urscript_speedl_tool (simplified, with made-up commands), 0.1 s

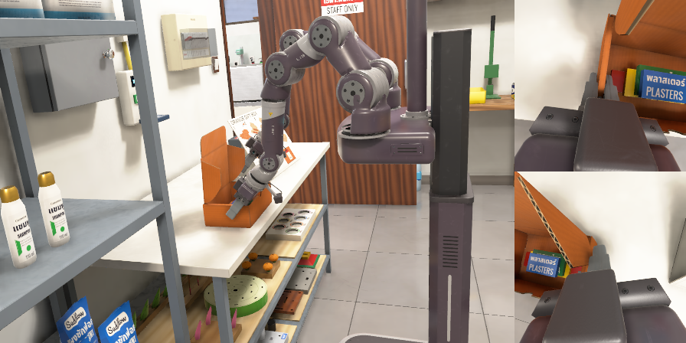R -94 441 1663, -67 75 -2, -2 1 100, 0. L -123 510 1387, -61 77 20, 32 0 95, 13. Base. Camera 1339, -2 27 96, 100 9 0

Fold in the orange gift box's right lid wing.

right: speedl(in_tool([-0.004, -0.051, 0.001, 0.00, 0.00, 0.00]), a=5)
right: rq_move(254)
left: speedl(in_tool([0.000, 0.000, 0.000, 0.00, 0.00, 0.00]), a=5)
left: rq_move(254)
set_base([0.000, 0.000, 0.00])
